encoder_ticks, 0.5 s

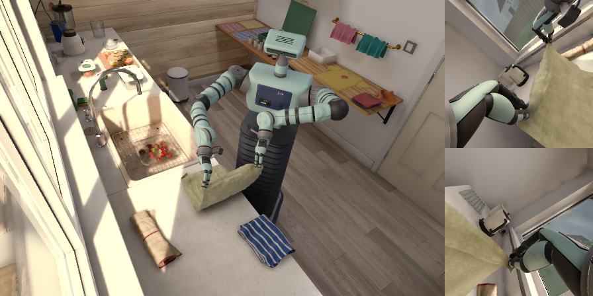R joints 82 33 -58 54 66 -37 21, 744 -82 1167, 51 9 -86, 72 49 48, 0, tips 13 31 105, 18 41 105, 5 41 106. L joints 111 44 -97 106 86 -94 134, 537 70 1164, 24 6 -97, -94 -23 -25, 0, tips 12 -31 105, 19 -42 106, 3 -42 106. Torso joints 337. Base. Camera 1438 241 2063, -69 -26 -67, -40 92 6
2976,2421,1386,2666,2804,1628,2286,0,13,31,105,18,41,105,5,41,106,3315,2554,947,3255,3027,973,3575,0,12,-31,105,19,-42,106,3,-42,106,337,0,0,2048

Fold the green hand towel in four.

2941,2458,1388,2733,2800,1616,2307,0,15,55,95,16,26,98,4,34,102,3312,2531,935,3279,3029,955,3629,0,15,-55,95,16,-27,98,4,-34,101,337,0,0,2048
